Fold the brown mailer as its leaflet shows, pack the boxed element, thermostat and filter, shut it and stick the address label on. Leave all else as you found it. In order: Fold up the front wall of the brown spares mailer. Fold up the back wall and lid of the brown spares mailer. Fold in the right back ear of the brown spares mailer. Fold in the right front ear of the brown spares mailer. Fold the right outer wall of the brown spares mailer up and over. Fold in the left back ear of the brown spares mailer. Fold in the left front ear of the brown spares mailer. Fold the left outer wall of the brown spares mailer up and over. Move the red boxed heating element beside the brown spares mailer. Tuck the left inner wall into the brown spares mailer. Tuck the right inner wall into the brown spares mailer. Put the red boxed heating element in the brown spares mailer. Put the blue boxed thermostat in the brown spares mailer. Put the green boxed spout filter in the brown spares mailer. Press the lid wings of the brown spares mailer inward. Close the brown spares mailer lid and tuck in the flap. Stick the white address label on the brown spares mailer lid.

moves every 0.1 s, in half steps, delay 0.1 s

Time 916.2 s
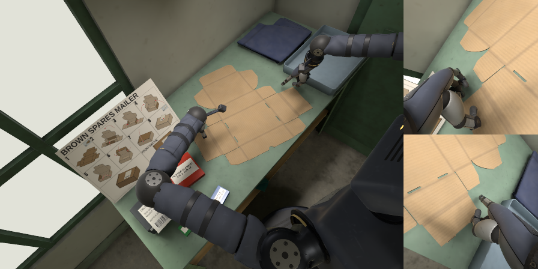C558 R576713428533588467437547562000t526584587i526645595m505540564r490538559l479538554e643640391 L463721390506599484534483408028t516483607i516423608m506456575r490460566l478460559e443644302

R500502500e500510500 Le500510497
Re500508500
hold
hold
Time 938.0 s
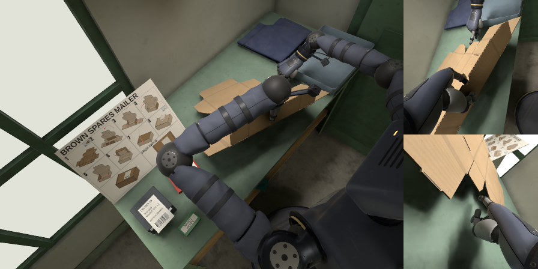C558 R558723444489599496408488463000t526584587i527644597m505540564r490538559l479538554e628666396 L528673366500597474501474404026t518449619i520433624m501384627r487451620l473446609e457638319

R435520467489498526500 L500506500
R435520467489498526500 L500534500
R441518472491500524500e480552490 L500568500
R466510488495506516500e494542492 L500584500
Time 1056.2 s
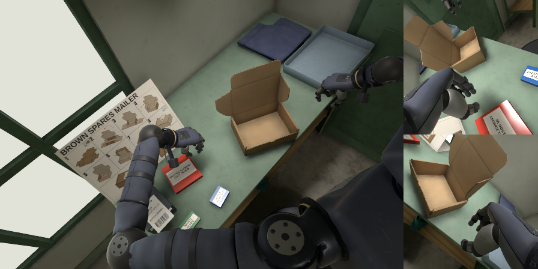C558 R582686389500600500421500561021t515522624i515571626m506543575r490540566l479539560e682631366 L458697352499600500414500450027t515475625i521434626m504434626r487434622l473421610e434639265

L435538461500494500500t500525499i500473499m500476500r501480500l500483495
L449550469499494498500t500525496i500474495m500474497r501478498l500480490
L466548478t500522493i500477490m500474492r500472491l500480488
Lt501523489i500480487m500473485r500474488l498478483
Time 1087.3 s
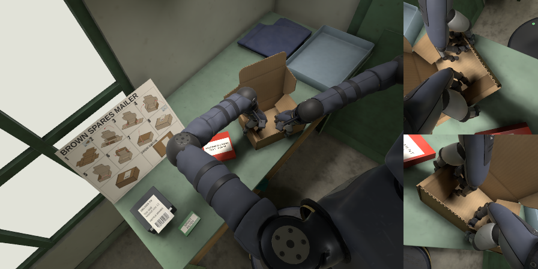C558 R548718377510597478458524587026t515542622i520554623m508612624r488552620l472555609e631654391 L514717382463592485416460465028t515478624i515413625m506457574r490460566l478461560e462639326

Lt501495499m500500498r500500498l501500498
Lt501495499m500500498
L498504504t500494499i500507500m500500498r500500498l500500498
Lt500493499i501508499
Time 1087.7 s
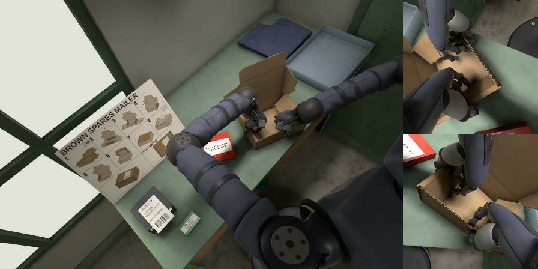C558 R548718377510597478458524587026t515542622i520554623m508612624r488552620l472555609e631654391 L514717382462591485416459465022t515474624i515418626m506457572r490460564l479461558e462639326

Lt500493499i501509499m500500498
Lt500491498i501509499r500499499
Lt500489498i500509499l500499499
Lt501489498i501510499r500499499
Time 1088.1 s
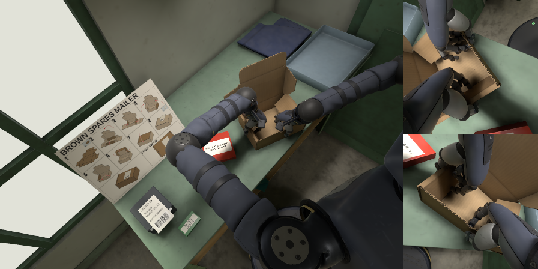C558 R548718377510597478458524587026t515542622i520554623m508612624r488552620l472555609e631654391 L514717382463592485416460465015t515470623i516424625m506457570r490460563l479461557e462639326

Lt501488497i501510498m500500499r500500499
Lt501486496i501510498r500500499l501500499
Lt501485496i501510498r500500499
Lt501484496i501511498
Lt501483495i501512498m500499499
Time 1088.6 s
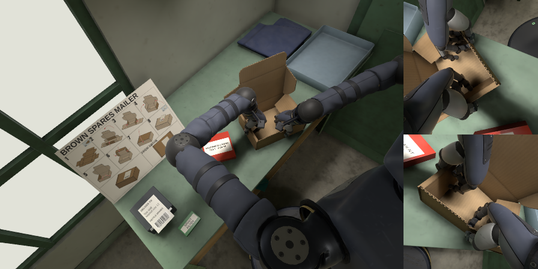C558 R548718377510597478458524587026t515542622i520554623m508612624r488552620l472555609e631654391 L514717382463592485415460465010t515467623i516429624m506457569r490459561l479460556e462639326

Lt501482494i501513497r500499499l500500499
Li502515497m500500499
Lt502481493i502516496m500500499
Lt502480493i502517496r500500499
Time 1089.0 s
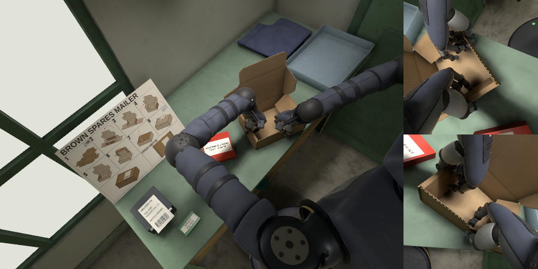C558 R548718377510597478458524587026t515542622i520554623m508612624r488552620l472555609e631654391 L514717382463592485415460465009t515467623i516429625m506456568r490458561l479460555e462639326

Lt502479492i502517495
Lt502478492i502518495m500500499
Lt502477491i502519494
Lt503476490i503520494r500500499l500499499
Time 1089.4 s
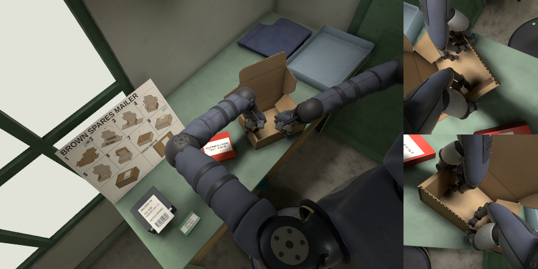C558 R548718377510597478458524587026t515542622i520554623m508612624r488552620l472555609e631654391 L513717382463592485415460465008t515466623i515430624m506456567r490459560l479460554e462639326

hold
Lt503475490i503521494m500500499
Lt503474489i503522493
Lt503473489i503522493r500499499
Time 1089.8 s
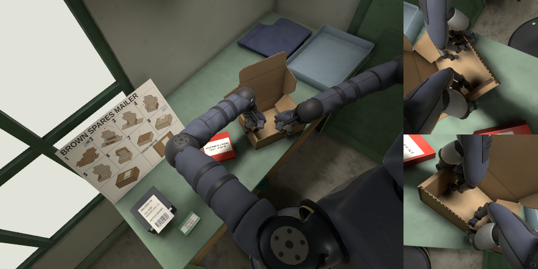C558 R548718377511597478458524587026t515542622i520554623m508612624r488552620l472555609e631654391 L513717382463592485415460465005t516465622i516433624m506456566r490459559l478459554e461639326

Lt503472488l500500499
Lt503471487i502521492m500500499
Lt503471486
Lt503471486i502520492r499500499
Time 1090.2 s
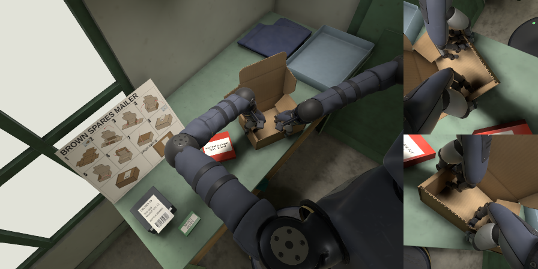C558 R548718377511597478458524587026t515542622i520554623m508612624r488552621l472555609e631654391 L513717382463592485416460465001t516463622i517438623m507456565r490458558l478459553e461639326

Lt504470485
Lt504469484i502517492m500499499
Li502517492
Lt505468483l501500499
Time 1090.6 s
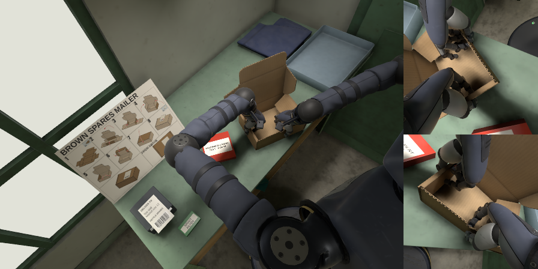C558 R548718377511597478458524587026t515542622i520554623m508612624r488552621l472555609e631654391 L513717381463591485416460465000t515462622i516442622m507455564r490458558l478459552e461639326

Lt505467482i503517493r500499499
Lt505466481i503518492l500499499
L509502506503500490500t506465480i504519491m500500499
L506498505509500478500i504520491r500500499
L504496505513502470500t506464479e467516463
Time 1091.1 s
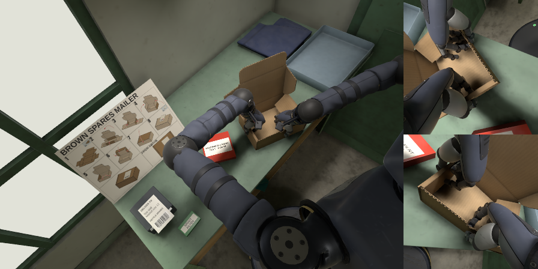C558 R548718377510597478458524587026t515542622i520554623m508612624r488552620l472555609e631654391 L513717381467593487414464464000t515462622i518443622m507454564r490457557l478458551e460640325

L502494503513502465500t506463478
L500494503513500465500t506462477i503516492
L497494502515498463500t506463478m500502499
L494494502515498461500t506462478m500502500
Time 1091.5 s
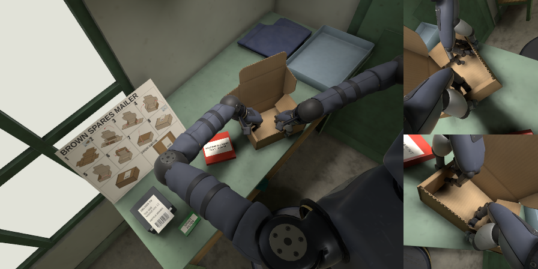C558 R548718377510597478458524587026t515542622i520554623m508612624r488552620l472555609e631654391 L514716382488599496408487463002t515466623i517448620m506451566r490457556l478458551e453645316

L493494500515498461500t507460477i503511494m500502500
L491496502515498461500t507458476i502510495m500502500
L490498500516498458500t507457475m500503499
L491504502513498468500t508458476i500511494
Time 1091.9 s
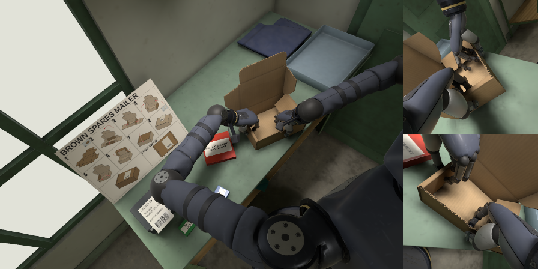C558 R548718377510597478458524587026t515542622i520554623m508612624r488552620l472555609e631654391 L514715382516598507409518463006t515468623i518448620m506446571r490457556l478458551e448656303

L494512502507498482500
L495518504t508459477i502510495e503516490
L495524504e504512495
L495532504e505516496
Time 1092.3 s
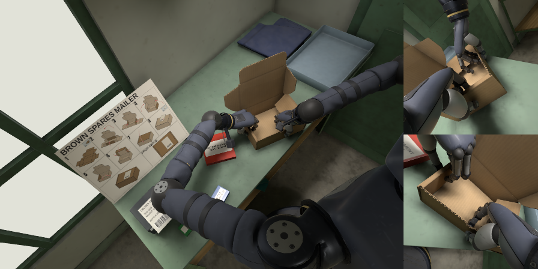C558 R548718377510597478458524587026t515542622i520554623m508612624r488552621l472555609e631654391 L514715382521597511410523464006t515468623i519448621m505445572r490457556l478458551e448657302

L494538502t506459478i502516490
L494540502497498492500t505459478
hold
hold
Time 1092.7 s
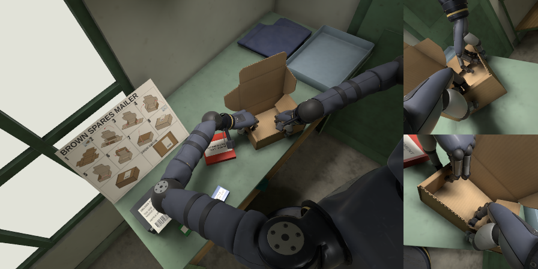C558 R549718377510597479458523587026t515542622i520554623m508612624r488553621l472555609e631654391 L514716382521597511410524464007t515468623i517449620m505444571r490457556l478458551e448657302

Lt503470488i502511494m500504499
Lt501491498i501503499m500501500
Lt500501500i500499500m500500501
Lt500502500i500498500m500501500
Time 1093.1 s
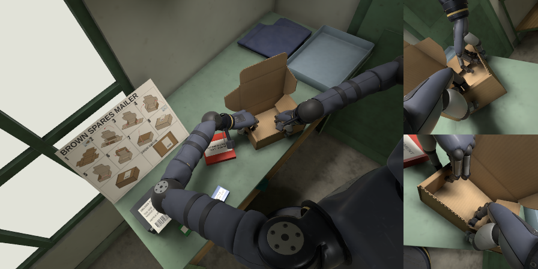C558 R549718377510597479458524587026t515542622i520554623m508612624r488553621l472555609e631654391 L514716382521597511410524464008t515469624i517448620m505444572r490457556l478458551e448658302

Lt500503499i499497500m500501500
Lt500503499i499495501m500501500
Lt500514500i498481504m500504501r500502505l500500503
Lt500516500i499480504m501509504r500503509l501502505
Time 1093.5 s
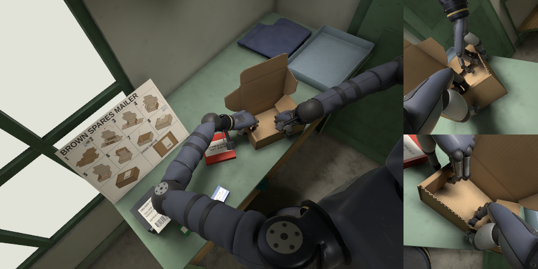C558 R548718377510597479458524587026t515542622i520554623m508612624r488553621l472555609e630654391 L514716382523596513411527464020t515477623i516440622m505445572r490457555l478458552e448659301

Lt500510501i499485503m501512502l501502506
Lt500501500i499493501m501510502r500501508
Lt500497501i499497501m501512502r500501508
Li500498500r500500509l500500502
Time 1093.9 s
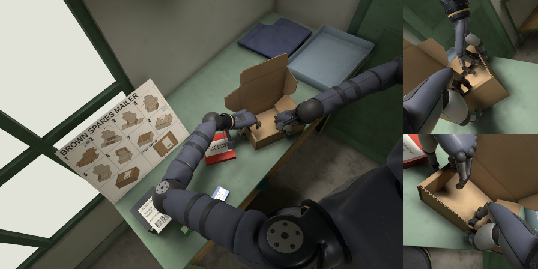C558 R548718377510597478457524587026t516542622i520554623m508612624r488552621l473555609e630654391 L515716383523596513411526464032t515485624i515424625m506452573r490460561l478460557e449659302

Lm500510502r500500510
Li500499500m500510502r500499510
Lm500509501r500499511l501501501
Lr500498510
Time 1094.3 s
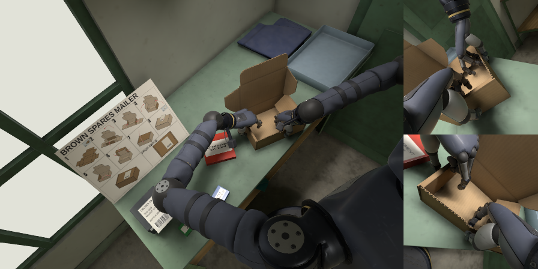C558 R548718377510597478457524587026t516542622i520554623m508612624r488553621l473555609e630654391 L516715383523597513410526464030t515484625i515422625m506456574r490461565l478460559e449658302

L480542493m500508500
hold
Lr500498506
Lm501506500r500500502
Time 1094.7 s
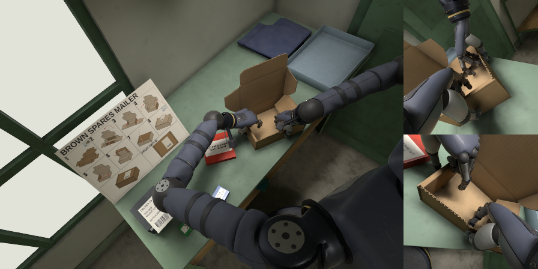C558 R548718377509597478457524587026t516542622i520554623m508612624r488552621l473555609e630654391 L516716383522597512410525464029t515484625i515422625m506458572r490459574l479461560e449658302

R504530499496500495500 Lr500501496
Lr500501497
Lr500501495
L478532494r500500495
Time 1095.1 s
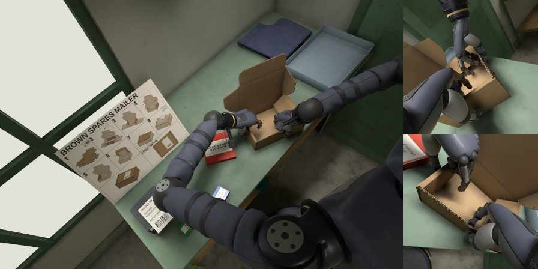C558 R548718377509597478457524587026t516542622i520554623m508612624r488553621l473555609e630654391 L516716383522597511410525464030t515485625i515422625m507458571r490460570l479461560e449658303

L478520494496498498500t500498499m500506504r500500495
L475506494496498501500r500500496
L476494495494498502500m500505503
L479484496494498502500m500504503r500501500
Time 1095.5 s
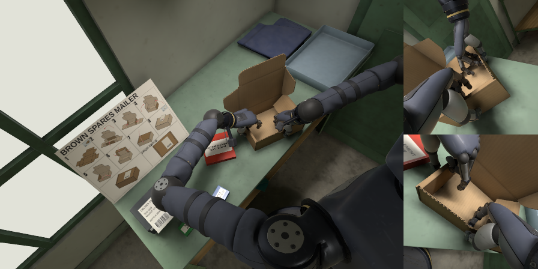C558 R548718377509597478457524587026t516542622i520554623m508612624r488553621l473555609e630654391 L515715382520598510409522464028t515484624i515422625m506459577r490459565l479461560e448657303

R509530498 L482466496t500501501r500500501
L489450498m499500500
L493442500m500496498e487470492
L494448502m500495498e489470496
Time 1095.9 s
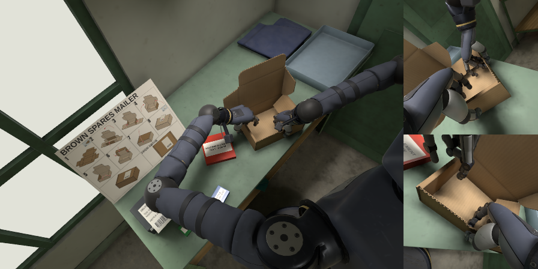C558 R548718377510597478457524587026t516542622i520554623m508612624r488553621l472555609e630654391 L511704381519598508410521462028t515484625i515422625m506461577r490460566l479461560e445651301

L495470504e494482499
L498492504m500497498
hold
L500504503
L503502508t500505500i500495500
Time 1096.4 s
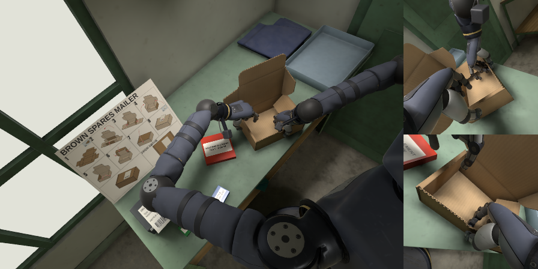C558 R548718377510597478457524587026t516542622i520554623m508612624r488553621l472555609e630654391 L511700381519598508410521463030t515484625i515422625m506456575r490460566l479461560e445648301

L523500523502496496500t500513500i500487500
L543496540504494492500
L553496550504492489500
L553496550504492489500e526510538
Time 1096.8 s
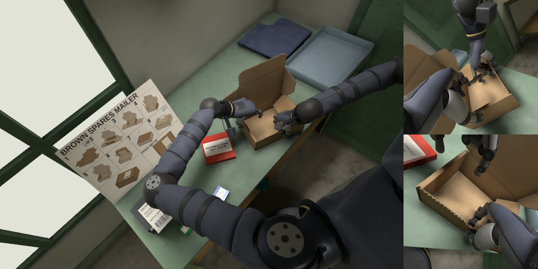C558 R548718377510597478457524587026t516542622i520554623m508612624r488553621l472555609e630654391 L517699386523597510412525460048t515496625i515410625m506456574r490460566l479461560e448650306

L554502547506490491500e525510533
L555508543507490490500e526514531
L558520536508490487500
L554530532508490484500
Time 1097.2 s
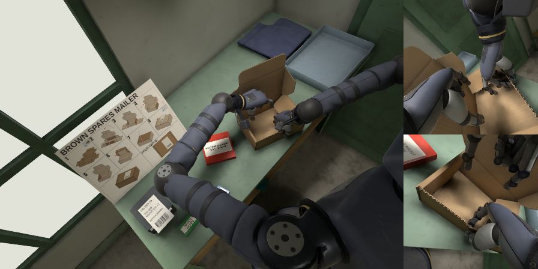C558 R548718377510597478457524587026t516542622i520554623m508612624r488553621l472555609e630654391 L528699394529595515416532456050t515498625i515409625m506456574r490460566l479461560e452652312

L547544525508492487500
L536556521507494490500
L522566513
L508566507500498497500
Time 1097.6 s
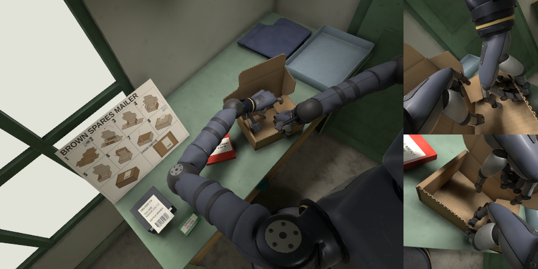C558 R548718377510597478457524587026t516542622i520554623m508612624r488553621l472555609e630654391 L539708400537590522423543454050t515498625i515409625m506456574r490460566l479461560e461665314

L501550504
L500530503
L500520503e504506499
L500518503e504506499
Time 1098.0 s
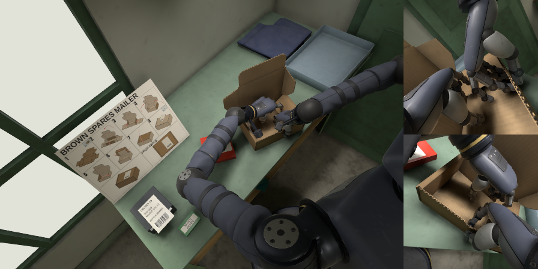C558 R548718377510597478457524587026t516542622i520554623m508612624r488553621l472555609e630654391 L539717400538590523423544453050t515498625i515409625m506456574r490460566l479461560e463670313

L498514504e503504500
L500514503500500500500
L501512504
Lt499501499
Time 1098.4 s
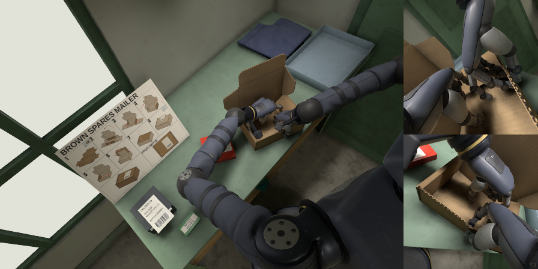C558 R548718377510597478457524587026t516542622i520554623m508612624r488553621l472555609e630654391 L539718400537590523423544453049t516497625i515409625m506456574r490460566l479461560e463669313

R509526498t504525487i500485493m500504498r500497499
R509514498t501508497i500495498m500501499r500499500 Lt499501499
R509502498t500499500i499501500m500499500r500501500l500501500 Lt498501500
R506500498t499498500i499501500m500498501r500502500l500502500 Lt498501500i500499500
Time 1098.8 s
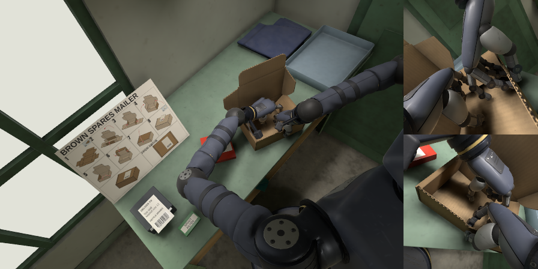C558 R548718377510597478457524587028t516542622i522555624m508614623r488553621l472555609e630654391 L539718400537590523423543453049t516497624i515409625m506456574r490460566l479461560e463669313

Rt499497500i499502500r500503499l500504500
R503500498t499494500i499504500m500499501r500505500l500506500 Lt496503500
R502500499t499478502i499522501m498497501r499522500l500518500 L500510500t495503500
Rt500475502i500528500m497496501r500525501l499520501
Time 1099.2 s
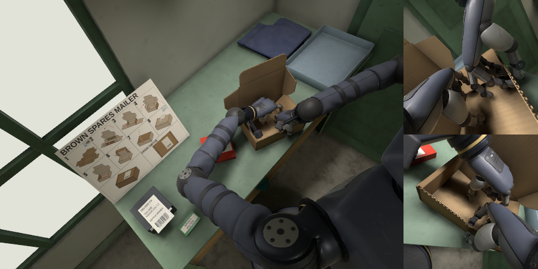C558 R549717377511597477458526587033t515538622i520560624m508612624r488558621l472559609e631654391 L539718400537590523423543453048t517496624i515409625m506456574r490460566l479461560e463669313

R500500503t500480501i501520500m497496500r500518500l500522500
Ri501506500r501508500 Lt495504500
Rt500496500m499499500r500503500l501511498
Ri500498500l500508498 Lt494504500
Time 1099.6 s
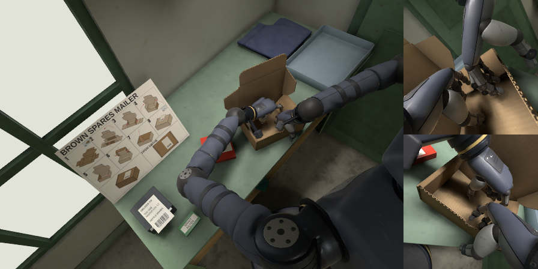C558 R549717377511597477458526587068t515513624i521585625m505607625r487582622l473584609e631654391 L539718400537590522423543453049t517496624i515409625m506456574r490460566l479461560e463669313

Ri500499500m499498500
Rt500499500m500496500l499502499
Rm500494500l499500500 Lt494505499
Rm500494500l499498501
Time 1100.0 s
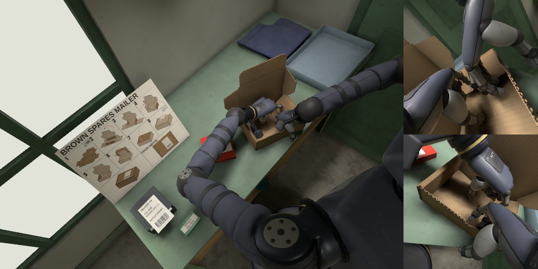C558 R549717377511597477458526587068t515511624i521583625m504604625r487583622l473591607e631654391 L540718400537590522423543453049t516496625i515409625m506456574r490460566l479461560e463669313

R500504503m500493500 Lt493505499
Rm500493500l499496501
Rm500493500
R500502503m500494500l499496501 Lt493505499
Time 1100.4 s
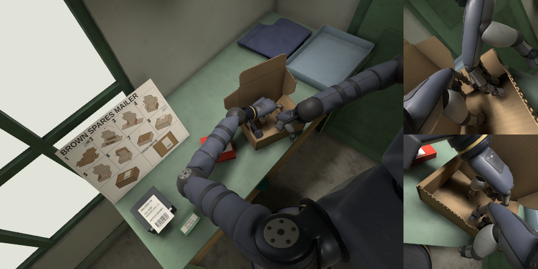C558 R549717377511597477458526587064t515511624i521583625m504596625r487583622l473589608e631654391 L540718400537590522423543452049t516496625i515409625m506456574r490460566l479461560e463669313

Rm500494500l499497501 Lt493506498
R500478503m500494500
R500442503m500494500l499498500e500466510
R501416502501498502500m500495500l500499500e504454512
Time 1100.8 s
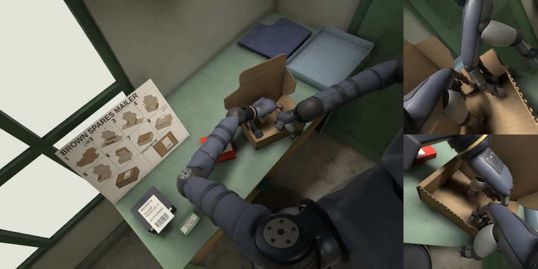C558 R549715377511597477458526587060t515511624i521583625m504588625r487583622l472585609e631653392 L540718400537590522423543452049t516497624i515409625m506456574r490460566l479461560e463669313

R502410503501496502500e506450511
R509422508507490502500l501501500 Lt494506499
R515438516513482508500l500501500 Lt495506499
R522452519516476511500 Lt495505499i500501500
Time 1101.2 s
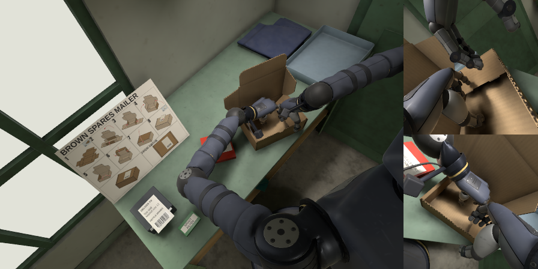C558 R550696378510598482452521585058t515511624i521583625m504583625r487583622l473585609e635642394 L540718400537590522424544453050t515497624i515409625m506456574r490460566l479461560e463669313

R523462520516474511500 Lt496505500
R517474515513480508500 Lt496504500
hold
Lt497503499
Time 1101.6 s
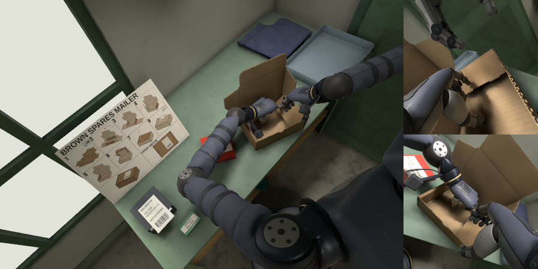C558 R554689382506600494438508578058t515511624i521583625m504583625r487583622l472586609e644638392 L540718400537590523423544453049t516497624i515409625m506456574r490460566l479461560e463669313

hold
hold
Rt500499501i500501501m500498500 Lt497504500
Rt500494501i499507501m500487495r500492498l500498500 Lt497503500i500499500
